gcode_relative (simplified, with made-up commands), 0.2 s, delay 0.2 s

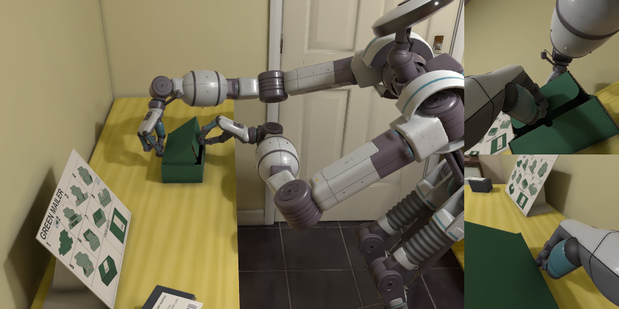R 927 -201 864, -27 31 -91, 74 67 0, 0, tips 14 61 147, 29 55 152, 8 55 85. L 760 -206 911, 83 -6 -55, -55 4 -83, 0, tips 20 -52 152, 30 -65 155, 5 -64 154. Base. Camera 765 1513 1902, -5 -85 -52, -100 7 -1

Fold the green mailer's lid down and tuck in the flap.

T1 M100 (index) -1.2 -0.5 -0.8
T1 M100 (middle) 0.0 0.4 -1.2
T2 G91 G1 X-1.3 Y0.1 Z-3.8 A0.5 B5.2 C0.0 S0.0
